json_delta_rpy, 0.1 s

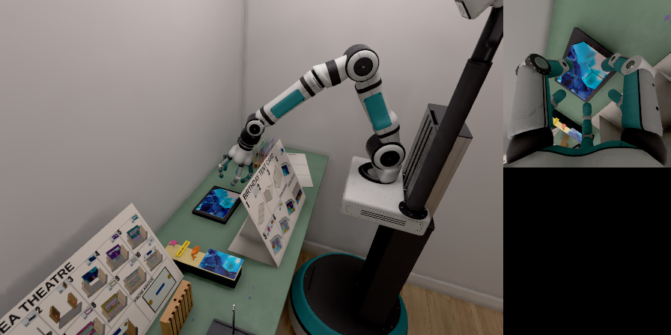R 612 173 134, 32 10 -94, -87 43 -25, 79, tips 0 -47 146, 45 -14 147, 28 38 146, -28 39 146, -45 -14 146. Base. Camera 195 1098 841, 28 -79 -55, -93 -37 4

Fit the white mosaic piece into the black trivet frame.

{"arm": {"position": {"x": 0.3, "y": 0.4, "z": 14.0}, "rotation": {"roll": -0.1, "pitch": 0.5, "yaw": 0.0}}}
